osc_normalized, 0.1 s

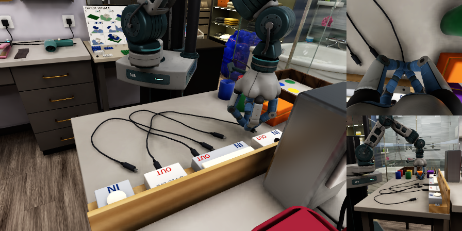R 367 422 36, 1 0 -100, -9 100 0, 6, tips 0 -10 151, 5 0 149, 0 14 154, -14 0 154. Base. Camera 908 334 360, -83 -20 -53, -26 96 5

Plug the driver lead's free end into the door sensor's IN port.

[0.012, 0.026, 0.035, 0.009, -0.009, -0.060, 1.00, 0.000, 0.000, 0.000, 0.000, 0.000, 0.000, 0.000, 0.000, 0.000, 0.000, 0.000, 0.000, 0.000, 0.000, 0.000]
